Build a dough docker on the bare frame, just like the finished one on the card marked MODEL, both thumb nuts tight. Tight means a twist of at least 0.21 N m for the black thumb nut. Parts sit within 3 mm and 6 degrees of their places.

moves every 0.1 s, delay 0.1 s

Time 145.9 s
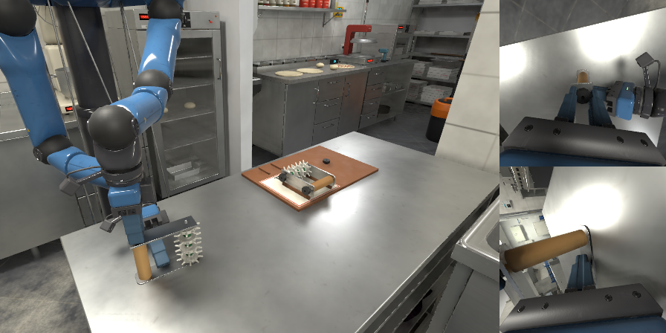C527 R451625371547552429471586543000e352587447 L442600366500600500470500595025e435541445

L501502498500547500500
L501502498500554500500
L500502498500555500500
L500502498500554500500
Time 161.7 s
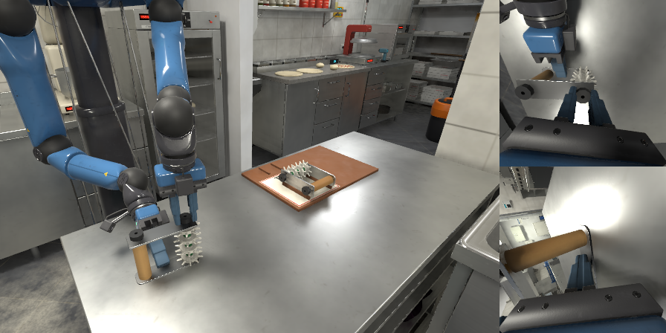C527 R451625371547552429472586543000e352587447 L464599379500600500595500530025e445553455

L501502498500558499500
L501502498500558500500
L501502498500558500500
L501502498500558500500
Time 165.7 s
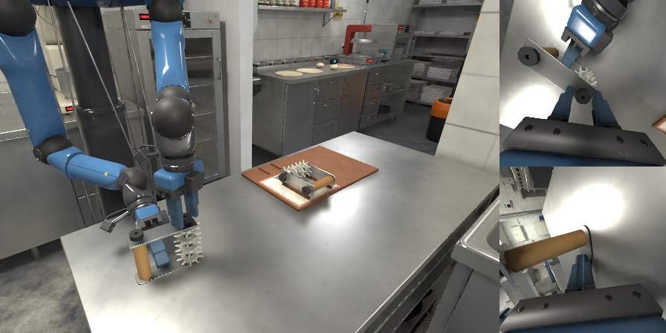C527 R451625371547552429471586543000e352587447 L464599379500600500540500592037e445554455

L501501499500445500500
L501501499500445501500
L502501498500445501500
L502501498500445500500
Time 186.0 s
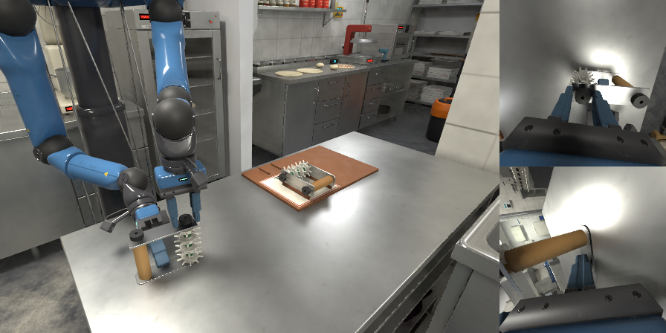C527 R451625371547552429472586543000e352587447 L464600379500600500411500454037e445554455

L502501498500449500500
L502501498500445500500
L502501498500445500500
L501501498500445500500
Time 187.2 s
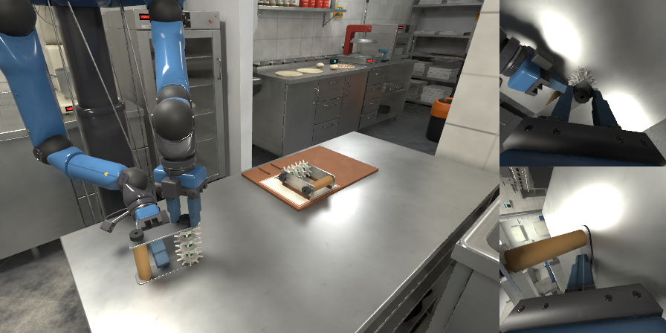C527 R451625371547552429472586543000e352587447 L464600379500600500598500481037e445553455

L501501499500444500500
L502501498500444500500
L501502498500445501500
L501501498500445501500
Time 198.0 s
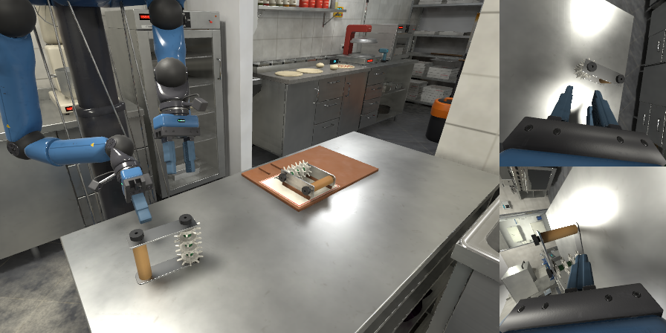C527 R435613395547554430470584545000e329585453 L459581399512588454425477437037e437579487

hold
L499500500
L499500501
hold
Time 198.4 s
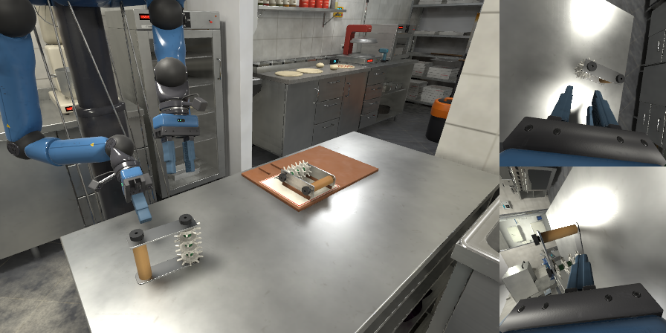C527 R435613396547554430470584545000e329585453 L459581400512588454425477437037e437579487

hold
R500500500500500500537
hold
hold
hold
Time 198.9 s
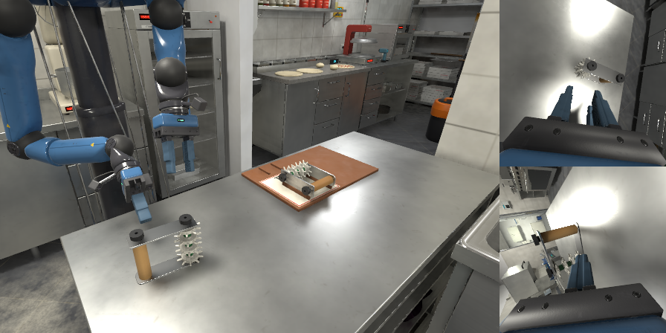C527 R435613396547554430470584545000e329585453 L459581400512588454425477437037e437579487

hold
hold
hold
hold
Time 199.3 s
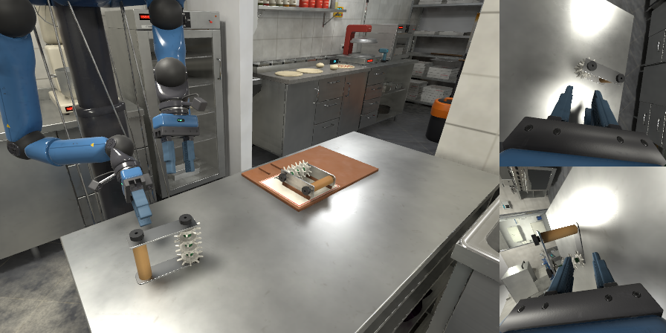C527 R435613396547554430470584545037e329585453 L459581400512588454425477437037e437579487

hold
hold
hold
hold
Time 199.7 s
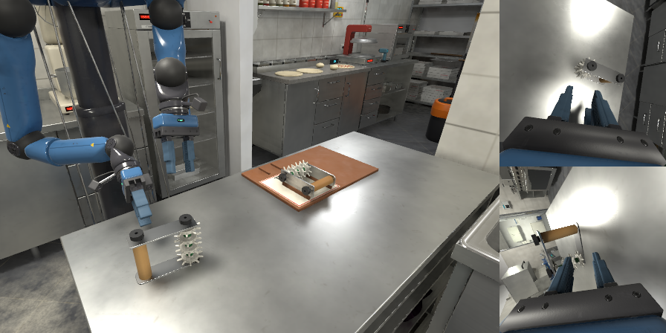C527 R435613396547554430470584545037e329585453 L459581400512588454425477437037e437579487

hold
hold
hold
hold
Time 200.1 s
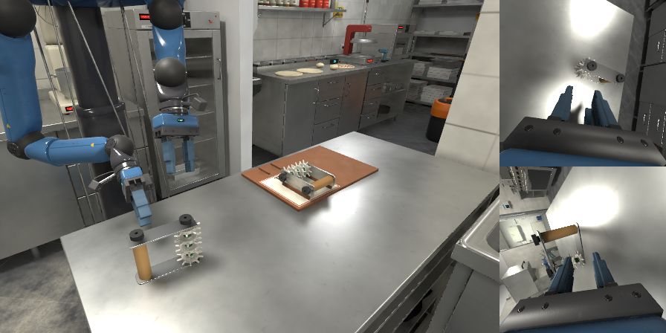C527 R435613396547554430470584545037e329585453 L459581400512588454425477437037e437579487

done
